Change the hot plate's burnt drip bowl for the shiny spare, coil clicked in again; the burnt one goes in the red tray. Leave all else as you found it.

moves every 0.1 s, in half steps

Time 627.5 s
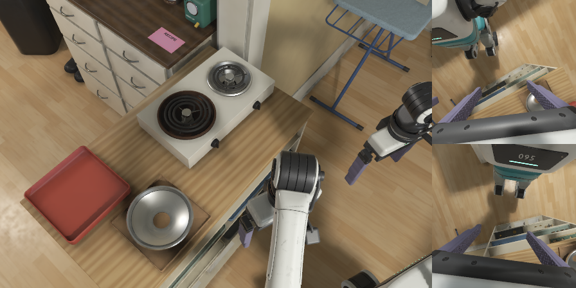C559 R594704354500600500411500455128e660671364 L529695314500600500411500455128e521658246

hold
R500496500 L500496500
R500486500e500486500 L500486500e500486500
R500472500e500470500 L500472500e498470499
R500460500e500460500 L500460500e500460500
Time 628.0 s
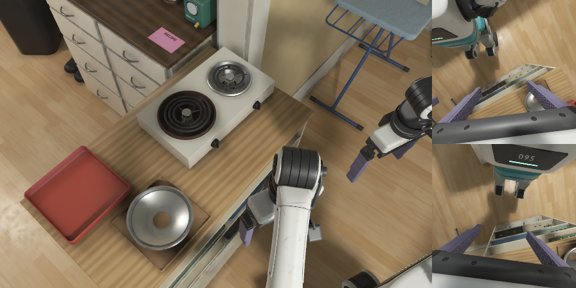C559 R594699354500600500411500455128e660668364 L529691314500600500411500455128e521655246

R500452500e497456497 L500452500e503458503
R500450500e498456496 L500450500e503458503
R500456500e498458499 L500456500e502460501
R500462500e500460500 L500462500e500460500
R500462500e500462500 L500462500e500460500
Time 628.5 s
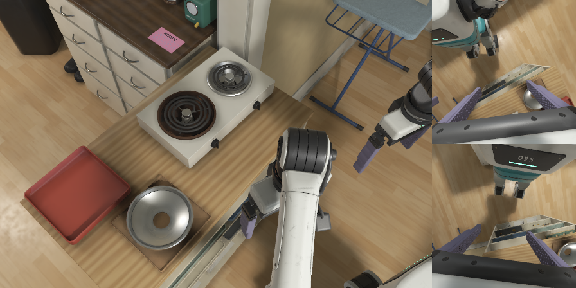C559 R594687354500600500411500455128e660656363 L529678314500600500411500455128e522643246

R500462500e500462500 L500462500e500462500
R500462500e500462500 L500462500e500462500
R500464500e502462501 L500464500e498462499
R500462500e500460500 L500462500e500460500
R500462500e500462500 L500462500e500460500
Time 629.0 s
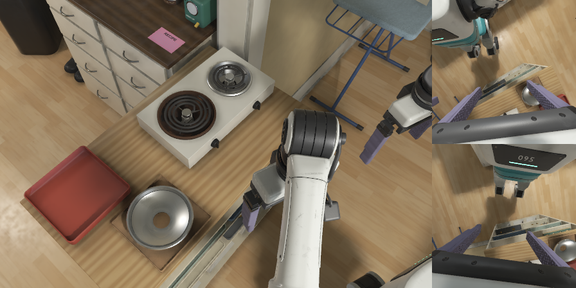C559 R594676354500600500411500455128e660645363 L529667314500600500411500455128e522633246

R500462500e499462502 L500462500e500462500
R500470500e502464504 L500470500e497464497
R500482500e503474505 L500482500e495472496
hold
hold
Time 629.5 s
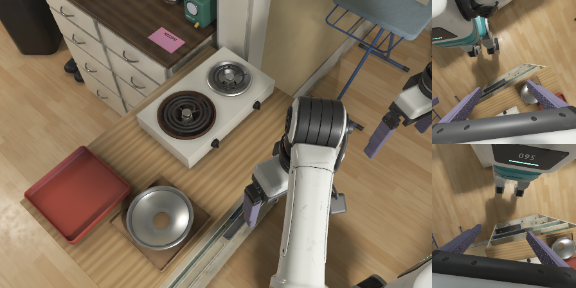C559 R594670354500600500411500455128e660637364 L529662314500600500411500455128e521625246

hold
L500498500
hold
B502500501
B511500504
B524500510
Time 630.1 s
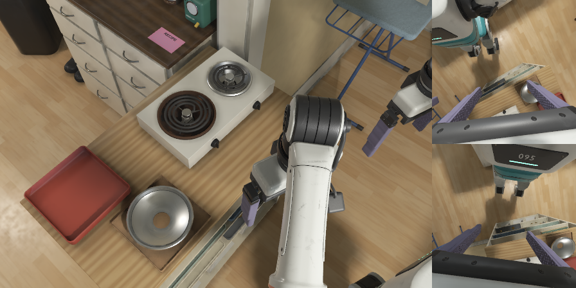C559 R592670356500600500411500454128e659637366 L527661315500600500411500454128e521625247

B537501516
B547501520
B555501523
B558501525
R499500501 B558501525
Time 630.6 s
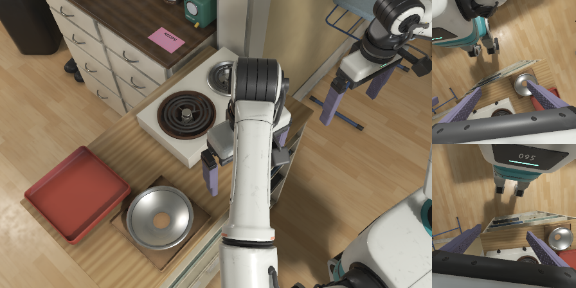C559 R570670378500600500416500446128e638637391 L509662332500600500416500446128e509625262

L499500499 B555501523
B549501520
B539501516
B527501512
B513500506
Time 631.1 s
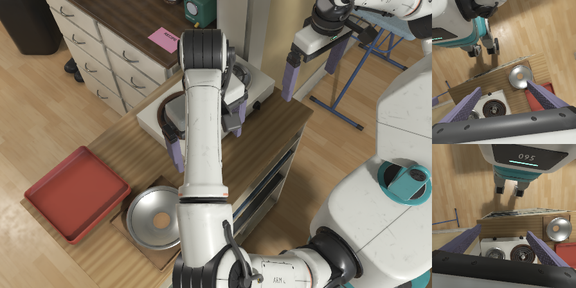C559 R552670394500600500419500441128e617637413 L494662344500600500419500441128e498625275

hold
B499500500
L503498500 B501500501
B503500501
B504500501
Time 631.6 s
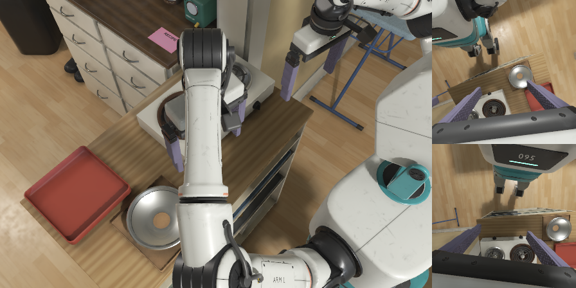C559 R552670394500600500419500441128e616637414 L494662344500600500419500441128e498625275

B505500502
B506500503
B507500503
B507500503
B508500503
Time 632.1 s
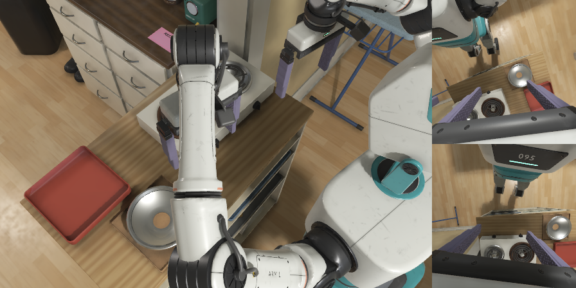C559 R549670396500600500420500440128e613637417 L491662346500600500420500440128e496625277

B508500503
B509500503
B509500504
B509500504
B510500504
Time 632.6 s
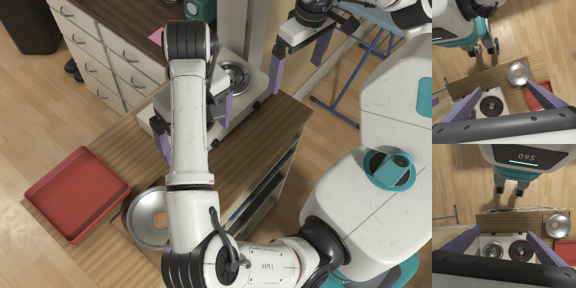C559 R545670399500600500421500439128e608637421 L488662348500600500421500439128e494625279

B510500505
B510500505
B511500504
B511500504
B510500504
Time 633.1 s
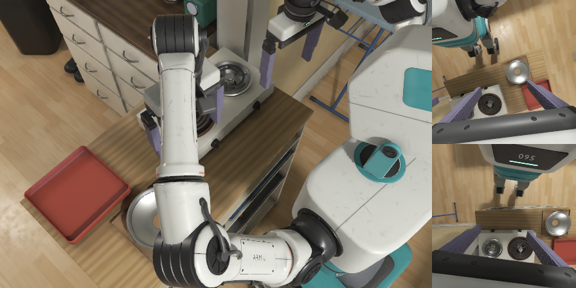C559 R540670403500600500422500437128e603637426 L484662351500600500422500437128e491625282

B510500504
B510500505
B510500505
B509500504
B509500503
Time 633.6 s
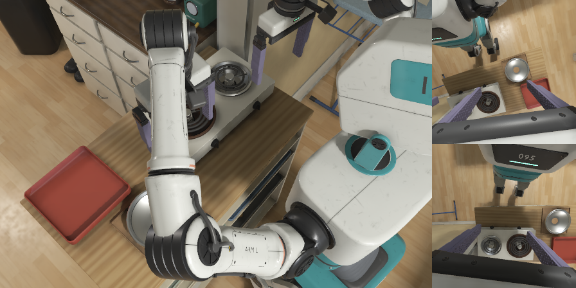C559 R535670406500600500423500436128e598637431 L480662354500600500423500436128e488625285

B508500503
B508500503
B507500503
B507500503
B506500503
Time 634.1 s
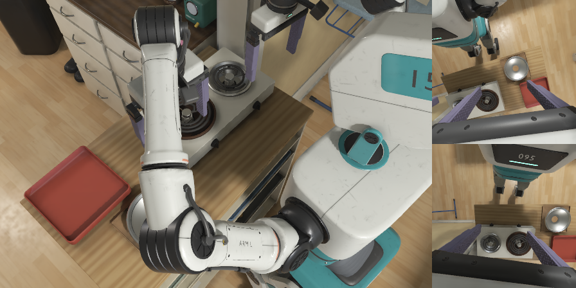C559 R532670409500600500424500435128e594637434 L477662355500600500424500435128e486625287

B505500502
B504500502
B503500501
B502500501
hold
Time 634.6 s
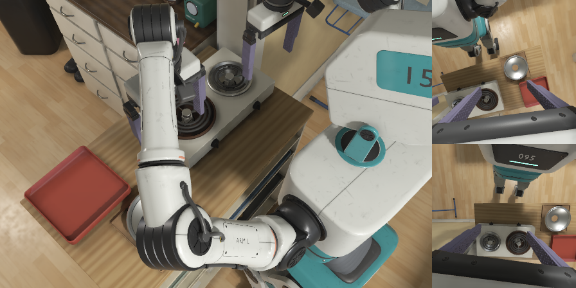C559 R530670410500600500424500435128e592637436 L476662356500600500424500435128e485625288

hold
hold
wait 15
B500500505
B500500518
B500500532
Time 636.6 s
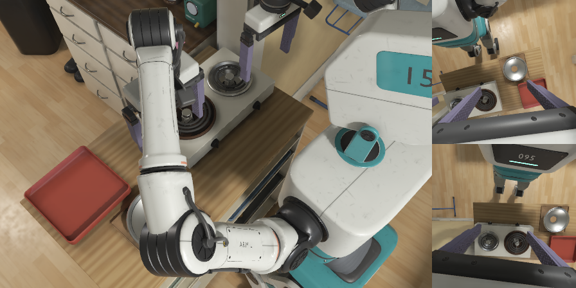C559 R527670408500600500427500432128e589637436 L475662352500600500427500432128e486625286

B500500536
R499500498 L499500498 B500500526
hold
hold
hold
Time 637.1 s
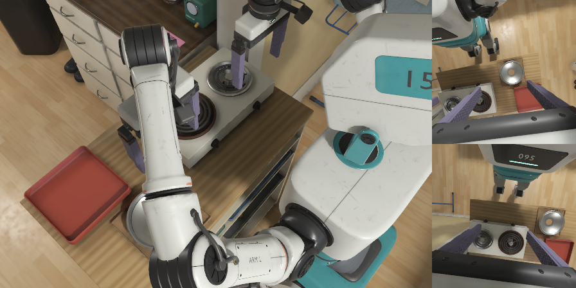C559 R523670404500600500431500428128e581637436 L474662346500600500431500428128e490625278

hold
hold
E503505
E514524
E528549
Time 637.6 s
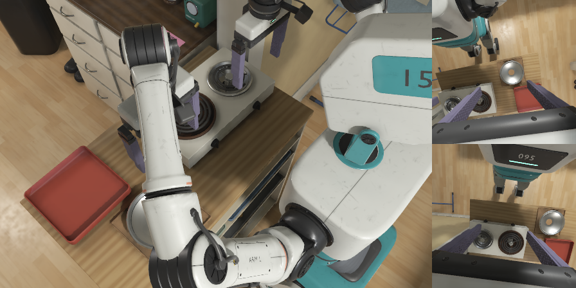C559 R523670404500600500431500428128e582637436 L474662345500600500431500428128e490625279

E536564
E532556
hold
hold
hold
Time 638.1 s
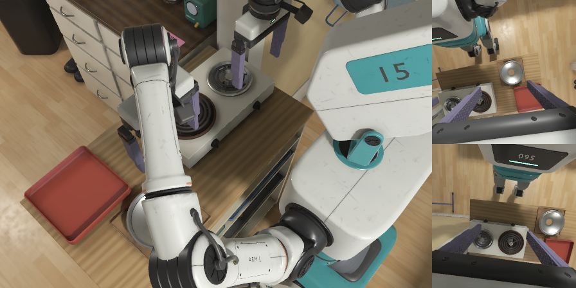C559 R523670404500600500431500428128e582637436 L474662345500600500431500428128e490625278

hold
hold
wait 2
R487518505500506500460e501498497
R470536512500514500460e500496496
R455554516500520500460e494494491
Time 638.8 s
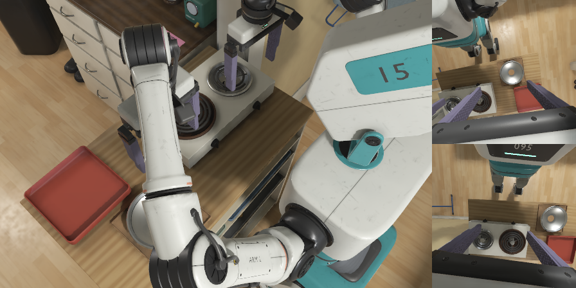C559 R518676406500600500426500433128e582637435 L474661345500600500431500428128e490625279

R444568521500526500500e483506494
R439576525501528502460e470524499
R435580526501528502460e464532502
R435580526501530502460e461534499
R437580525501530502468e459536495
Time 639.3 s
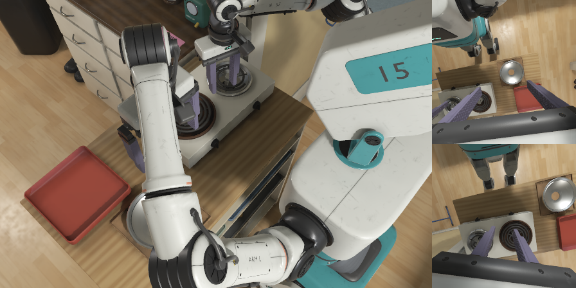C559 R501697413501600500410501456041e573643434 L474662345500600500431500428128e490625278

R437580525501530502500
R436578524501530502500
R436578524501528502500
R436578524501528502500
R438576523501528502500
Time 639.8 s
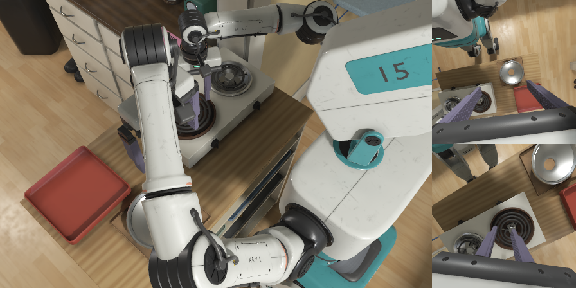C559 R483719420501600500402501483040e559656429 L474662345500600500431500428128e490625278

R443570523501526502500
R455554518501520502500
R470536512501514502500
R484516504
hold
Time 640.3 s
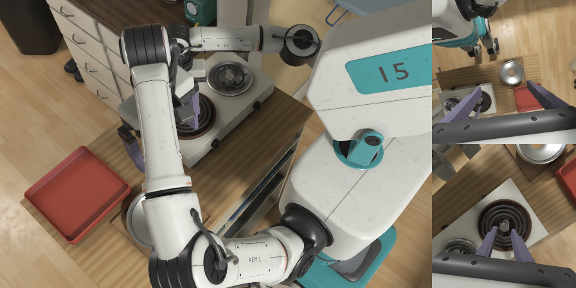C559 R475730423500600500400500496040e550667421 L474662345500600500431500428128e490625278

R498500501
hold
R500502500
R500516500
R498530501
R498536501
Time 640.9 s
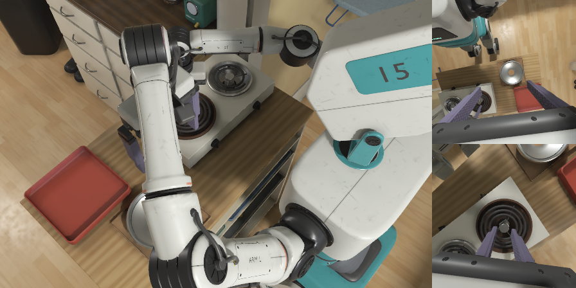C559 R475734423500600500400500496040e550668422 L474662345500600500431500428128e490625278

R500536500
R500532500
R500524500
R500514500
hold
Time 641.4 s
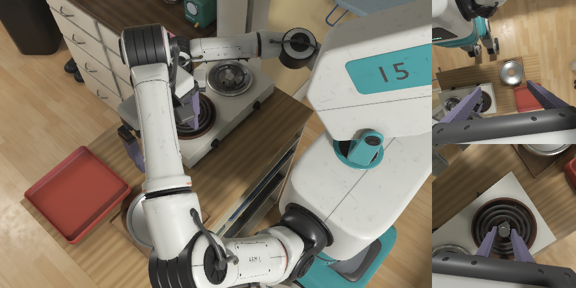C559 R475741423500600500400500496040e550672423 L474662345500600500431500428128e490625278

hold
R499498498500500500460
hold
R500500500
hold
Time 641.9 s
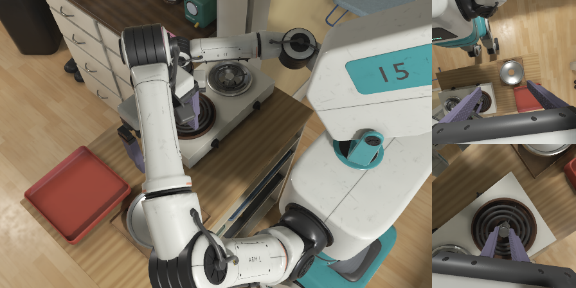C559 R474741423500600500400500496029e550672423 L474662345500600500431500428128e490625278

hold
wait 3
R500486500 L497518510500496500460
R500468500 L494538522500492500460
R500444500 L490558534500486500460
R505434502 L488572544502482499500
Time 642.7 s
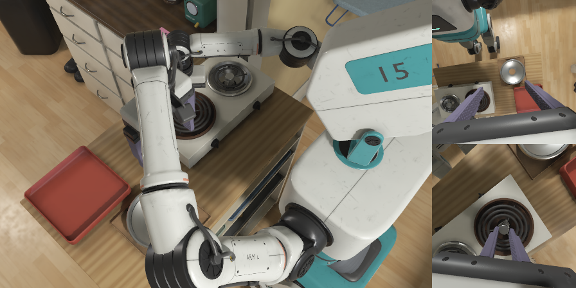C559 R474734423500600500400500496029e550669422 L473669350500600500436500423105e488625280

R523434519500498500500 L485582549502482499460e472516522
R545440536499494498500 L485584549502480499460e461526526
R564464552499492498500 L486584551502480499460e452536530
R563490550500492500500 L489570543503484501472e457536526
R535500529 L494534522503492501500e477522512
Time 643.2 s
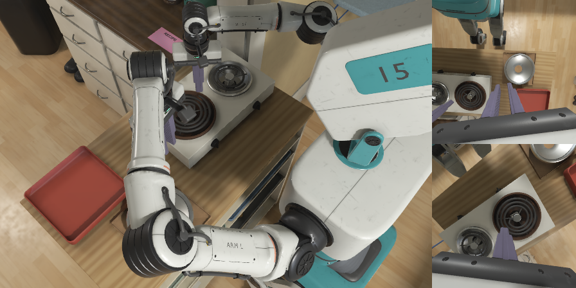C559 R487722433499600501400499491000e562659435 L469692363500600501451501413020e478632289

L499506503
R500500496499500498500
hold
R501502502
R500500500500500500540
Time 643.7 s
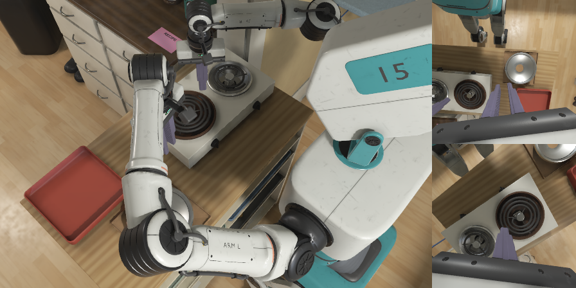C559 R488722434500600500400500491000e563659436 L469693364500600501451501413020e477633288

R490504491
R475514482500502500500
R462524470500506500500
R449532460500506500500
R450530462500506500500
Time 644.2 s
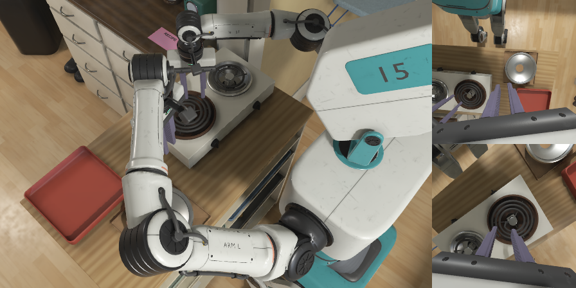C559 R480727427500600500400500494040e555664428 L469692364500600501451501413020e477633288

R462522470
R478512483501502502500
hold
R498500501
hold
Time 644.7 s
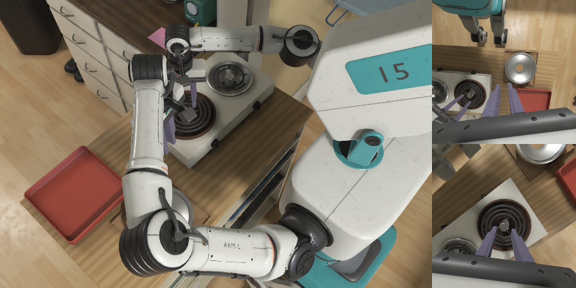C559 R475730423500600500400500496040e550667421 L469692364500600501451501413020e477633288

hold
R500510500
R500526500
R501538502
R500540500
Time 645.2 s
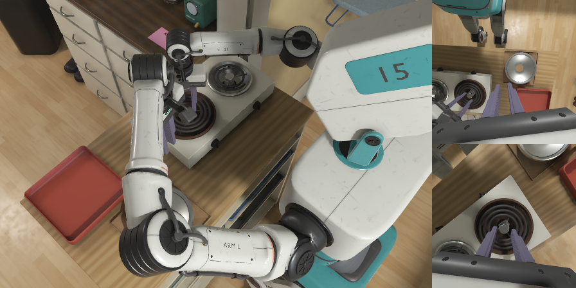C559 R474736423500600500400500496040e550669423 L469693364500600501451501413020e477633288

R500534500
R500528500
R500518500
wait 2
R500500500500500500460
hold
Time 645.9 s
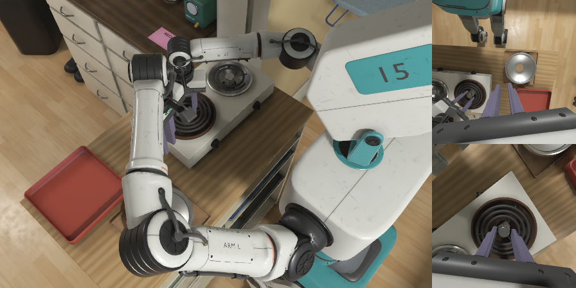C559 R474741423500600500400500496040e550672424 L469692364500600501451501413020e477633288

hold
hold
hold
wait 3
R500492500
R500486500
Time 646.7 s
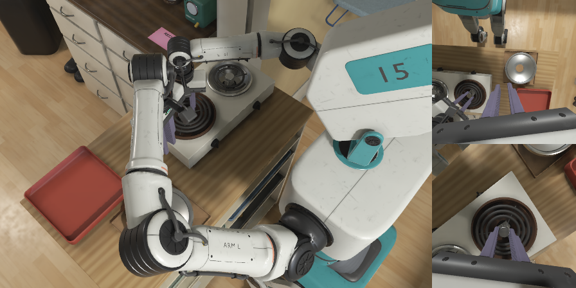C559 R475741423500600500400500496029e550672424 L469693364500600501451501413020e477633288

R500480500
R500476500 L501504502
R500464500 L497518510500496500500
R501452502 L493534520500492500500e483516518
R509440507 L491554532500488500500e474526526
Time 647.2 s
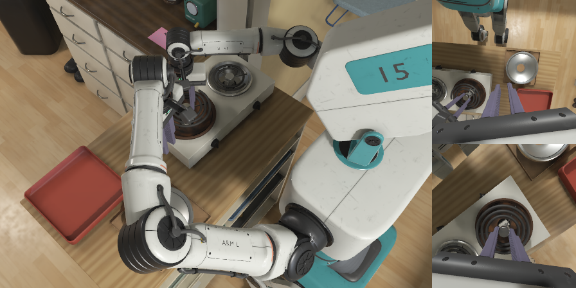C559 R475732423500600500400500496029e550668422 L468696366500600501454501411020e475635291

R519436514 L489568541502484499500e469532534
R539454532500496500500 L486576546502482499500e470536538
R558476548500492500500 L486580546502480499500e479530543
R567490555499492498500 L487580548502480499500e484524545
R569496554499492498500 L487578548503482501500
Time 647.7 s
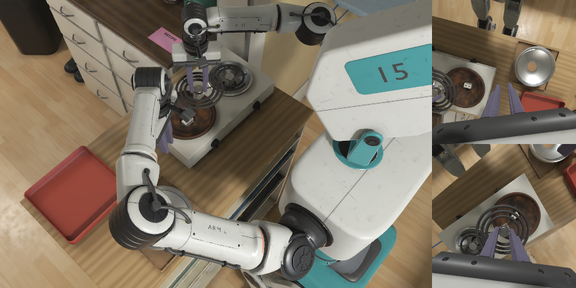C559 R486722433499600501400499491029e562660435 L464718378501600502470502405020e468643302

R566500551499492498500 L488574544503482501500e486530545
R560500547499492498500 L488568539502484499500e478548537
R547498537499494498500 L491552532502488499500e478550526
R534498525e532492520 L494536522503492501500e483540516
R518498512 L496516510503496501500e489522504
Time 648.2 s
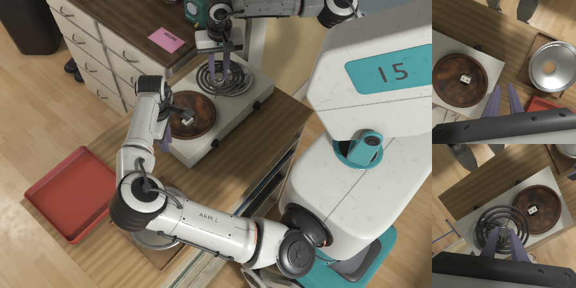C559 R501722445500600500401500485029e576658447 L462734388501600503483503401020e464654312

L498504501
R500500500
R500500500500498500500
hold
hold
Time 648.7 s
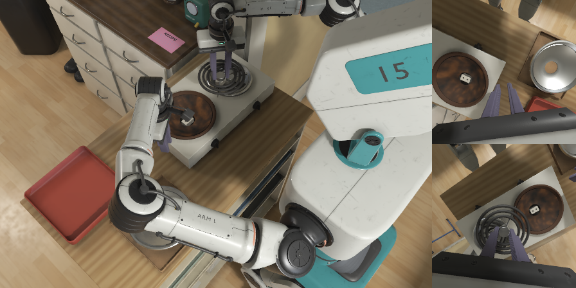C559 R502723445500600500401500484029e577658447 L462735389501600504484504401020e463655312

L500500500 B500500499
B500500489
B500500473
R503498503 B500500461
L503500503 B500500462
